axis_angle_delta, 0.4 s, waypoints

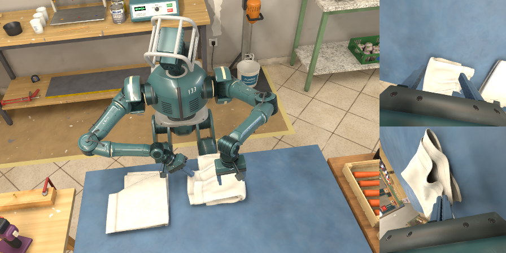R 361 15 46, 20 68 -71, -19 -68 -71, 2. L 544 169 231, 0 8 -100, 1 -100 -8, 81. Base. Camera 1260 2 1289, -70 2 -72, 9 99 -6

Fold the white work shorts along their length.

right position: -0.2 -0.1 -0.1; rotation: -0.06 0.02 1.00 0.8; gripper: 0.2
left position: 0.0 0.0 0.0; rotation: 0.02 0.46 0.89 0.3
base: 0.0 0.1 0.0
